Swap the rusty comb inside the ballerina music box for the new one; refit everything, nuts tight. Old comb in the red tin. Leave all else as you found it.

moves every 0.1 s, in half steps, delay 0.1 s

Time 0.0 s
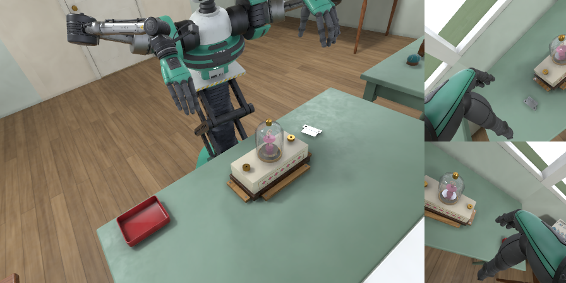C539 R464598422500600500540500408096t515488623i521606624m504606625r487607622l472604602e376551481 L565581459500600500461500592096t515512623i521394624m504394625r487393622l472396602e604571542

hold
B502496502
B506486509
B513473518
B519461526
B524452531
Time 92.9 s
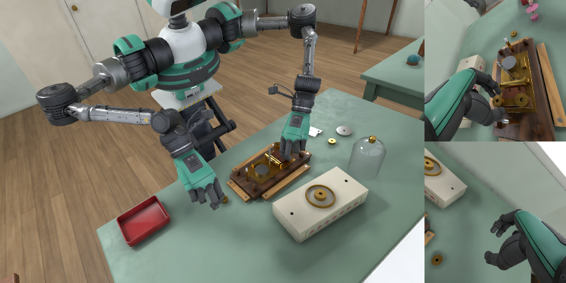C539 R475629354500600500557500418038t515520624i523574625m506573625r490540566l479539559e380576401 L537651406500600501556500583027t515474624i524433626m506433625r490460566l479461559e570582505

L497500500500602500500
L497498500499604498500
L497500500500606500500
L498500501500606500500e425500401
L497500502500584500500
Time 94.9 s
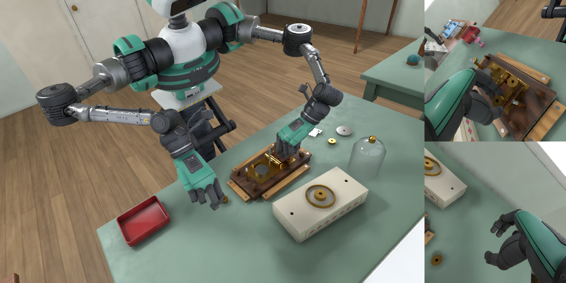C539 R475629354500600500557500418038t515520624i523574625m506573625r490540566l479539559e380576401 L537651406501600501594499533016t513471624i524440626m506440625r490460563l479461558e562593490

L501498502498400501500m500508496r500500497l501500497e536460568
L501500502500408500500r500500497
L501498502500416500500t505483495r500500497l500500498
L500498503498424501500m499508497r500499497l500500498e505448514
L500498503498430501500e498444501
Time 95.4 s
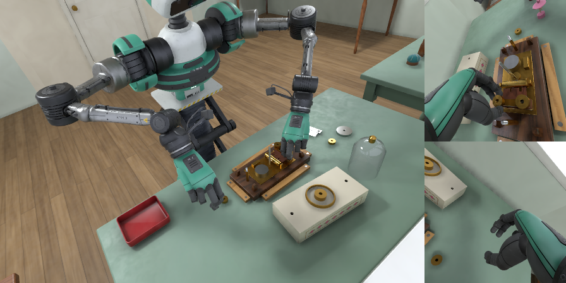C539 R475629354500600500557500418038t515520624i523574625m506573625r490540566l479539559e380576401 L537651406500600501539499592015t513471624i525440626m506440625r490460559l479461554e570583505

L500498503500428500500
L500500503502422499500t506483495i497512496r499499499l500499499
L500498503499418498500
L500498503499406498500e483498463
L500498503499394498500r500499499l500499499
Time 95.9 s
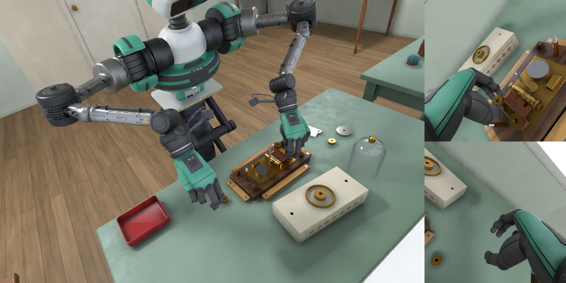C539 R475629354500600500557500418038t515520624i523574625m506573625r490540566l479539559e380576401 L537651406499600500472499596015t514470624i525440626m506440625r490459557l479460552e569576503

L500498503502388499500
L498498501502388499500e452512419
L498498501502388499500
L498498501500386497500e437516422
L498498501502386499500
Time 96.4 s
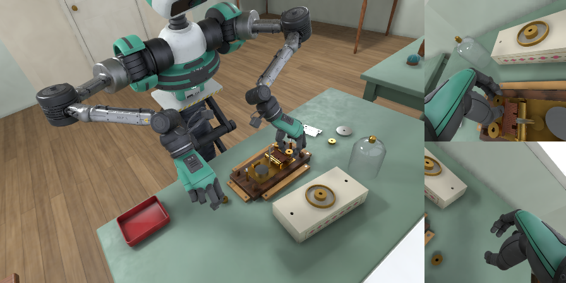C539 R475629354500600500557500418038t515520624i523574625m506573625r490540566l479539559e380576401 L538651406499600499404499529015t514471624i525440626m506441625r490458556l478459551e560578486

L497498502502388499500m500505498r500499499l500499500
L498498501502388499500
L498498501502394499500e439530452
L498498501502432499500
L498498501
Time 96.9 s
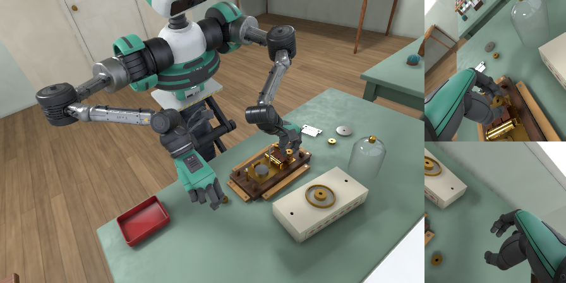C539 R475629354500600500557500418038t515520624i523574625m506573625r490540566l479539559e380576401 L537651407500600500421500438015t514471624i525440626m506441625r490457556l478458551e544586471

L498498501500496500500t503485496i497511496m500505498
Lt503488497i497510496m500504498
Lt502491498i498508498m500503499
L500498500t501497499i500503499m500501499
L500498500500504500500t500500499i501500500m500499500
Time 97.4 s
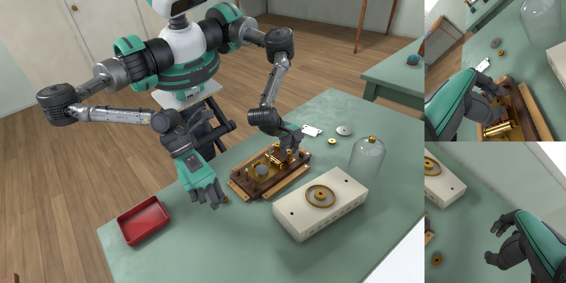C539 R475629354500600500557500418038t515520624i523574625m506573625r490540566l479539559e380576401 L537651407500600500424500435016t514472624i524440626m506441625r490457556l478458551e542587469

L500500500500506500500t500501500i500499500m500499500
L500498500500512500500t500501500i500498500m500498500
L500498500500532500500t500502500i500498500m500498500
L502500499498558501500t500504500i500494499m500494500r500501501l500501501
L501500502498580501500t501503500i499494499m500494500r500501502l500500503e547474535
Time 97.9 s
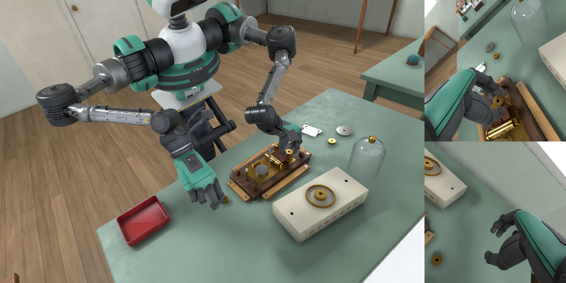C539 R475629354500600500557500418038t515520624i523574625m506573625r490540566l479539559e380576401 L537651406500600500414500449022t514474624i525436626m506438625r490457556l478458551e543586470

L501498502500596500500t501500500i499496499r500502506l501502505
L500498500500602500500t501498500i499499500r500501504l501501503e555466554
L500500500500604500500l501502504
L502500499500604500500i500501500r500500502e555474567
L500500500500604500500l501501503
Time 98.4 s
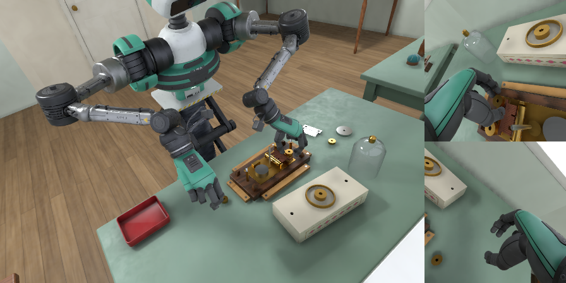C539 R475629354500600500557500418038t515520624i523574625m506573625r490540566l479539559e380576401 L537651406500600500406500534027t515474624i524432625m506433625r490459561l479461557e557579483

L500498500500604500500r500500502e548488574
L500498500498604501500r500500502
L502500499500604503500r500500502l500500501e534494569
L502500499501602502500r500500502e523488553
L502498499498590501500r500500502e510484527
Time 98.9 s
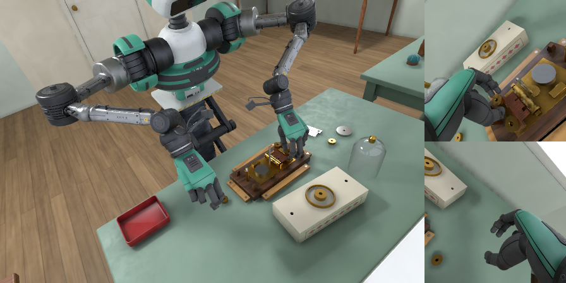C539 R475629354500600500557500418038t515520624i523574625m506573625r490540566l479539559e380576401 L537651407500600501472499596026t515474624i524432625m506433625r490459564l479461559e568576501

L502500499498576501500
L500498497498568501500
L500498497498568501500
L502498499498568501500e504558499
L502500499500570500500e500580497
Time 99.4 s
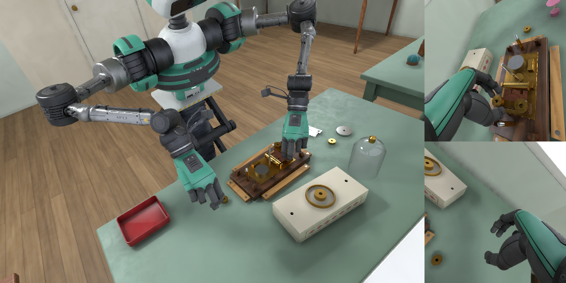C539 R475629354500600500557500418038t515520624i523574625m506573625r490540566l479539559e380576401 L537651406500600500539500592026t515474624i524432625m506433625r490459566l479461560e570576505

L501502502502582499500
L501502502500596500500
L497498500500604500500
L497500500500606500500
L497500500500606500500
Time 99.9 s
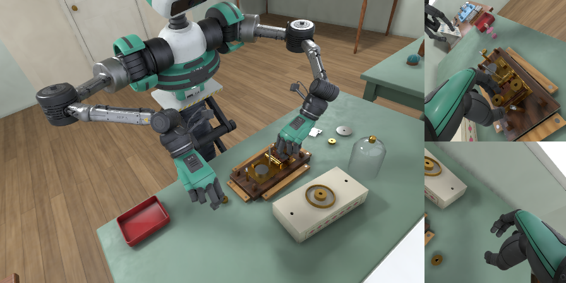C539 R475629354500600500557500418038t515520624i523574625m506573625r490540566l479539559e380576401 L537651406500600500593500536026t515474624i524432625m506433625r490459566l479461560e566592496

L498500501500600500500
L497498502500568500500
hold
hold
L503498500500500497500
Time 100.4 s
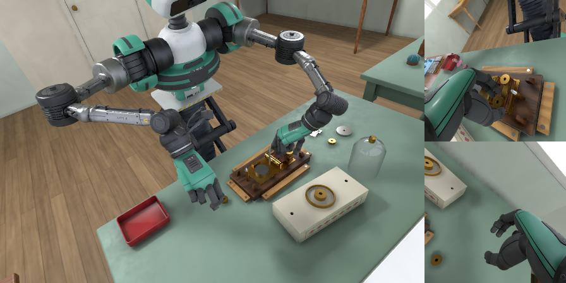C539 R475629354500600500557500418038t515520624i523574625m506573625r490540566l479539559e380576401 L536651406499600500598501479027t515475624i524432625m506433625r490459566l479461560e552594479

Lt500499500
Lt500498500i500502500m500502500
Lt500496500i500505500m500505500
L500500500500496500500t500496500
L500500500500494500500t500501500i500505500m500505500
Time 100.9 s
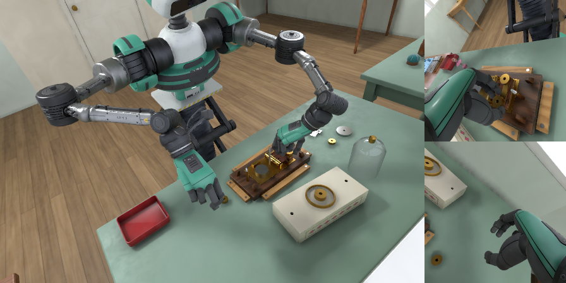C539 R475629354500600500557500418038t515520624i523574625m506573625r490540566l479539559e380576401 L537651406500600500598500479022t515473624i524436625m506436625r490459566l479461560e552594479

L500500500500494500500i500505500m500505500
Li500505500m500505500
L500500500500492500500t500497499i499501499m500501499e509492509
L502500499500456497500t501490498i499504498m500503498r500500498l500499499
L503500500500416497500t501484496i498506498m500505497r500500497l501500497
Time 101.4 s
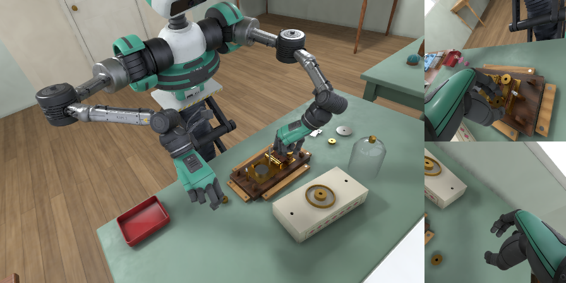C539 R475629354500600500557500418038t515520624i523574625m506573625r490540566l479539559e380576401 L536651406500600500599500487019t515474624i524439625m506440625r490459566l479461560e553593480

L504498502500394500500t502483496i499508498m500507497l501500497e570496600
L502498503498388501500i498509497m500508497r500500497l501499497
L501498502498396501500i498510497r500500497l501500497e545474581
L501498502498406501500l500500498e532458563
L501500502498414501500r500500497l500500498
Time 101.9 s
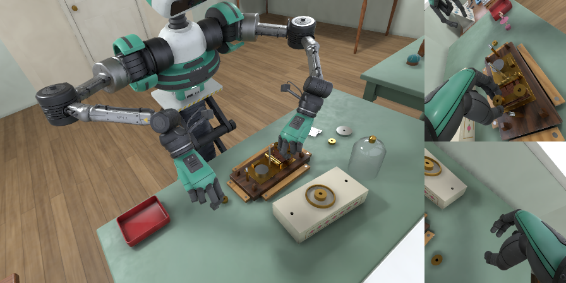C539 R475629354500600500557500418038t515520624i523574625m506573625r490540566l479539559e380576401 L537651406501600501571499570016t514471624i523439625m506440625r490459561l479461555e568590500

L501500502498420501500e510450525
L500498503497426500500r500499497l500499498
L500500503499426498500e497450500
L500500503500424500500
L500500503500422500500r499499498l500499499
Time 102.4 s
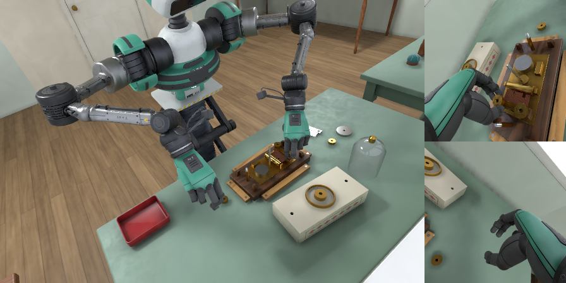C539 R475629354500600500557500418038t515520624i523574625m506573625r490540566l479539559e380576401 L537651406500600500510500600016t514470624i523439626m507440625r491459557l479460552e570578506

L500498503500414500500
L500498503502400499500e479502449
L501500502502390499500
L498498501500388497500e456504421
L498498501500388497500
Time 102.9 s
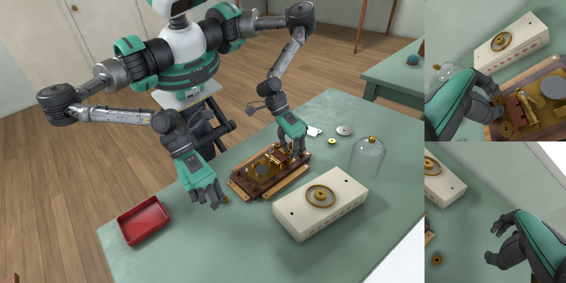C539 R475629354500600500557500418038t515520624i523574625m506573625r490540566l479539559e380576401 L537651406498600500431499573016t515471624i523439626m507440625r490458556l478459551e566578497

L498498501500388497500e441514419
L498498501502386499500
L498498501502386499500
L498498501502388499500e436532440
L498498501502388499500t503484495r500499500l500499499e433524447
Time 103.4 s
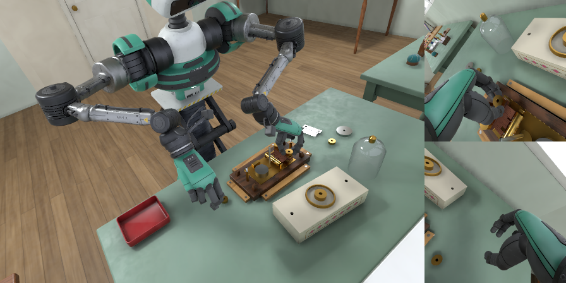C539 R475629354500600500557500418038t515520624i523574625m506573625r490540566l479539559e380576401 L537651406499600499400499491016t514471624i523439626m507441625r490458556l478459551e552583478

L498498501502408499500e444510459
L498498501500450500500
hold
Lt503489498i499507498m499505498
Lt503489497
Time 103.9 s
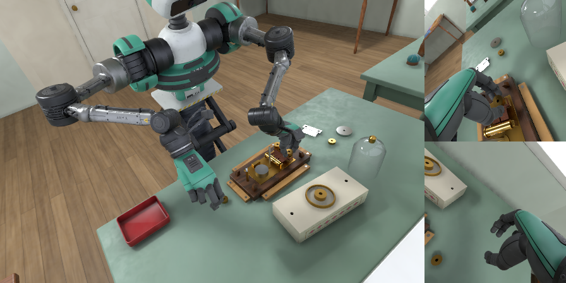C539 R475629354500600500557500418038t515520624i523574625m506573625r490540566l479539559e380576401 L537651407500600499425499434016t515471624i523439626m506441625r490457556l478458551e542586469

Lt501494499i500504499m500503499
L500500500500504500500t500499500i500501500m501500500
L500500500500506500500t500501500i500499500m501499500
L500500500500508500500t500501500i499499500m500498500
L502500499500520500500t500502500i499498500m500498500
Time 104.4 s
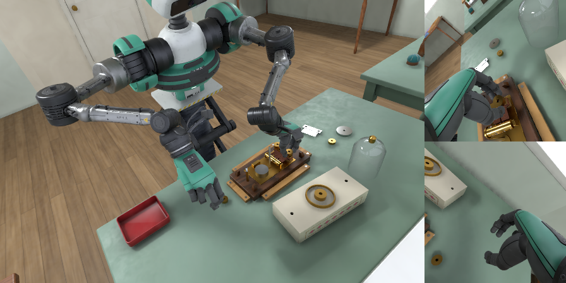C539 R475629354500600500557500418038t515520624i523574625m506573625r490540566l479539559e380576401 L537650407500600499423499437019t515473625i524438626m507439625r490457556l478458551e542586470

L502500499500542500500t500502500i500498500m500497500
L500498500500566500500t500503499i500496499m500496499e535472525
L500498500500586500500t500501500i500497500m500498500
L501498502500598500500t500499500m500499500
L501500502500604500500i500498500m500497500r500501502l500502504e558468557
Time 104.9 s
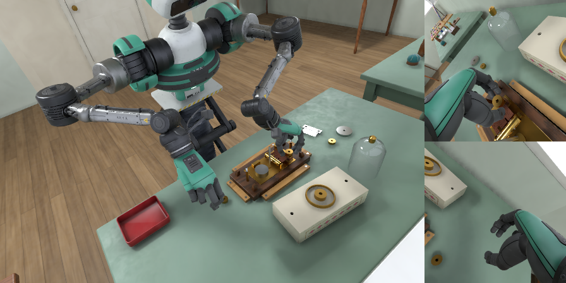C539 R475629354500600500557500418038t515520624i523574625m506573625r490540566l479539559e380576401 L537651406500600500401500485026t515475624i523433626m507435625r490457556l478458551e549581475

L500500500500604500500r500502506l500501503
L500500500500604500500r500501504l501502506e554480570
L500498500498604501500l501500503
L500498500498604501500r500500502l500500503e544490572
L500500500500604500500l500500502
